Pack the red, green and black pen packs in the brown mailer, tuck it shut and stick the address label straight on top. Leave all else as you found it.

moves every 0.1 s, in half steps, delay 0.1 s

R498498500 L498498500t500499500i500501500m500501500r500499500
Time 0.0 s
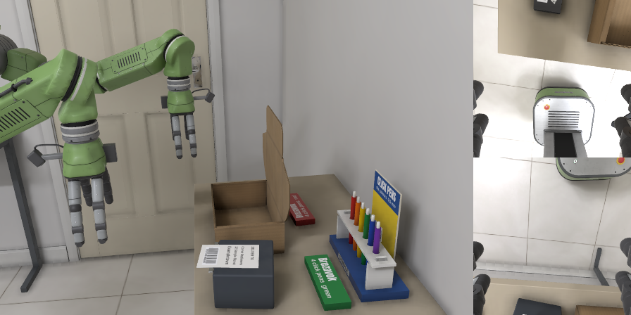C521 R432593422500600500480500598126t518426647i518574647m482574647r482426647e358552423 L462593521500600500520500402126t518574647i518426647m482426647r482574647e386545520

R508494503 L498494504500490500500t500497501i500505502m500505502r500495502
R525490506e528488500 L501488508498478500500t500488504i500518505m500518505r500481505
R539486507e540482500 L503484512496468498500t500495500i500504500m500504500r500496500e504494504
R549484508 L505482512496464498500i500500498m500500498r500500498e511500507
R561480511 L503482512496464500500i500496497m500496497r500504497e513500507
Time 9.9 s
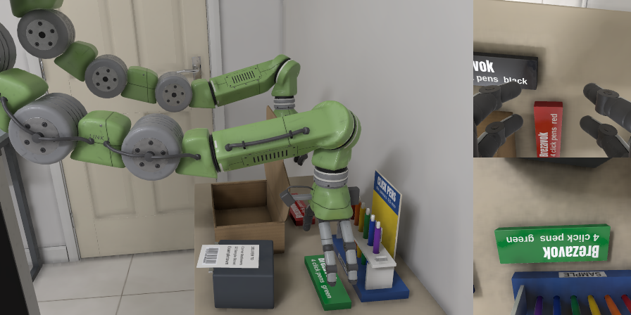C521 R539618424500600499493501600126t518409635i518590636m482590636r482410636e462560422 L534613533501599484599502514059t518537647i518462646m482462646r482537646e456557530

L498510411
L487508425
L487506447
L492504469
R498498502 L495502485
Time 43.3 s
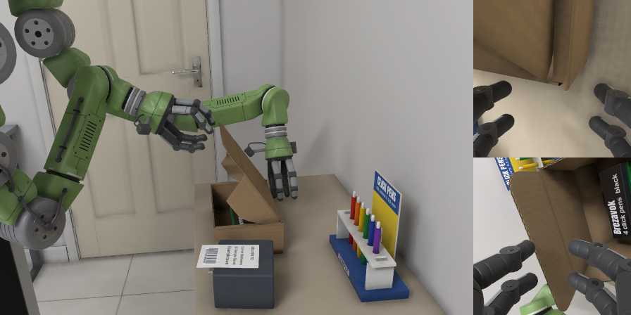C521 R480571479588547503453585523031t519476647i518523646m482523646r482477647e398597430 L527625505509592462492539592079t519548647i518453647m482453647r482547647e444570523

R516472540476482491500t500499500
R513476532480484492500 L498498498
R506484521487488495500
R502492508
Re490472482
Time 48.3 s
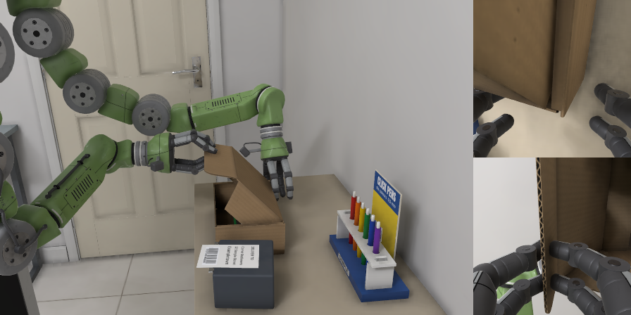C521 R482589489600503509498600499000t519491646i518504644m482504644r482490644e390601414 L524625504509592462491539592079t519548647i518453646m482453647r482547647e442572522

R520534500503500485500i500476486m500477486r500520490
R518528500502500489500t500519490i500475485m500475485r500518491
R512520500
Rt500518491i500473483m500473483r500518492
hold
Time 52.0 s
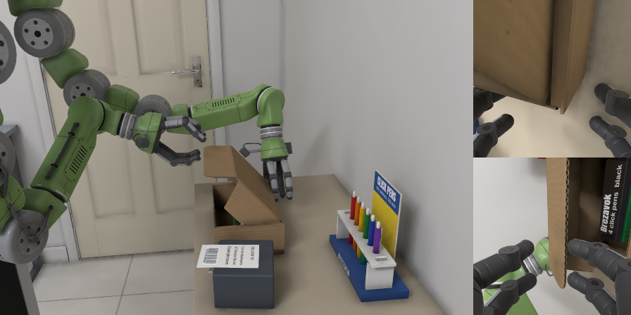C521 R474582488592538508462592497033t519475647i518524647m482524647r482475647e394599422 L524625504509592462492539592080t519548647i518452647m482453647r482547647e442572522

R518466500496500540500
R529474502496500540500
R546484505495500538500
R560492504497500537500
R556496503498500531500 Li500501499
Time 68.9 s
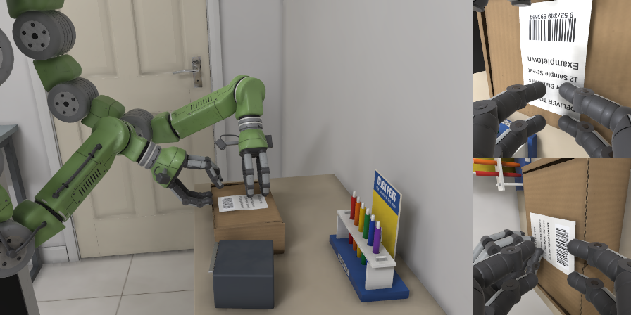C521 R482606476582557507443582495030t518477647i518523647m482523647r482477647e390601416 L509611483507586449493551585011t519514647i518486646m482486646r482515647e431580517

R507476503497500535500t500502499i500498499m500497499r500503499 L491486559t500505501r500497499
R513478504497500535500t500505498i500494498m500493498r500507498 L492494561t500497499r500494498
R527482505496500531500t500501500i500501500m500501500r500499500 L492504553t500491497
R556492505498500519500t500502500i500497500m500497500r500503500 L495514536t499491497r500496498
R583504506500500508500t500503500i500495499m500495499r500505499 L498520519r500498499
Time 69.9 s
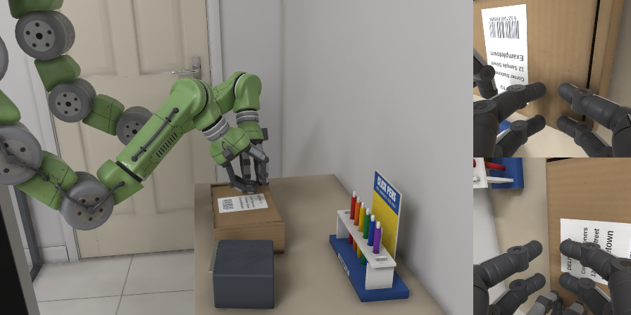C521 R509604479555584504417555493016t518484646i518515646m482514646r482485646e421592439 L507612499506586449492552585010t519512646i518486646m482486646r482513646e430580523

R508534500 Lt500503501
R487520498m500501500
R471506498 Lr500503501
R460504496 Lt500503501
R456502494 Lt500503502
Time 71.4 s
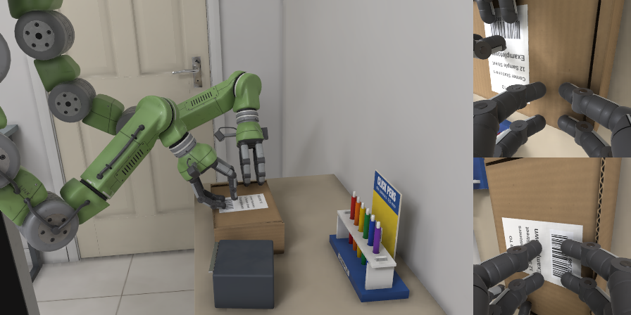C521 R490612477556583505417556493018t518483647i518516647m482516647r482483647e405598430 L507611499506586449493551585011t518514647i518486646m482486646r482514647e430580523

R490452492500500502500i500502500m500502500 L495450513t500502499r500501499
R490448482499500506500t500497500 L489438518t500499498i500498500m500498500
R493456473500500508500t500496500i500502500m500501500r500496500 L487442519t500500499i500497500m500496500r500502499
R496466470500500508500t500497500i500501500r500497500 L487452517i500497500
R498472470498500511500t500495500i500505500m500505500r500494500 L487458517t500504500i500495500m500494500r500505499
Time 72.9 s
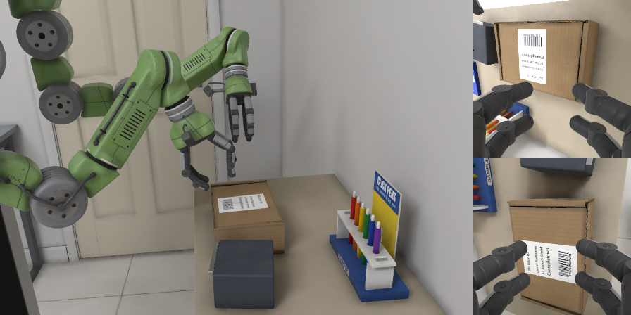C521 R486591462541591504409541492046t518469647i518531647m482531647r482469647e412586431 L501584511506586449492551585037t518526647i518474647m482473646r482526647e428561528

hold
L498498498
R498498498
R497498496
hold
hold
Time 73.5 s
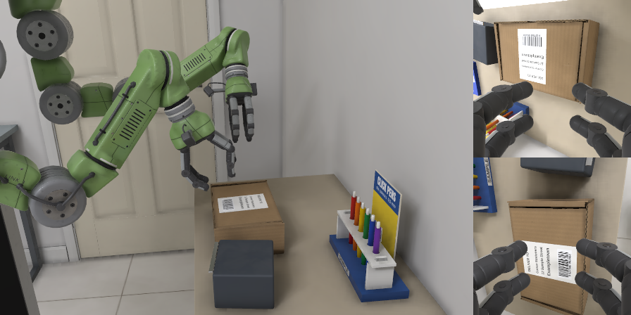C521 R486591462541591504409541492047t518469647i518531647m482531647r482469647e412586430 L501584511506586449492551585037t518526647i518474647m482473646r482526647e428561527

hold
hold
hold
hold
hold
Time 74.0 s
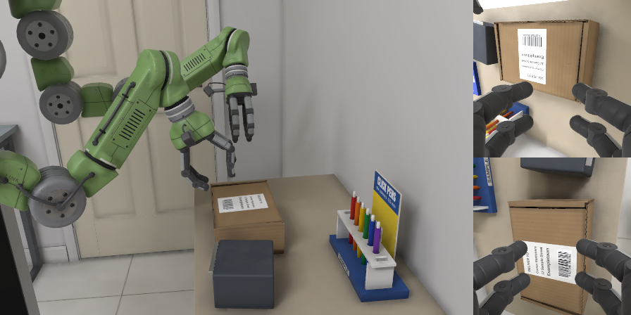C521 R486591462541591504409541492047t518469647i518531647m482531647r482469647e411586430 L501584511506586449492551585037t518526647i518474647m482473646r482526647e428561527

hold
hold
hold
hold
hold
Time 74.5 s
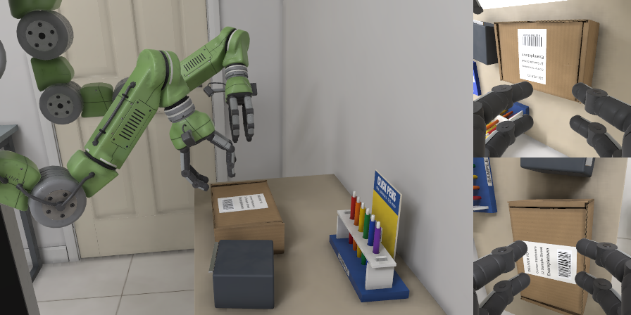C521 R486591462541591504409541492047t518469647i518531647m482531647r482469647e411586430 L501584511506586449492551585037t518526647i518474647m482473646r482526647e428561527

done
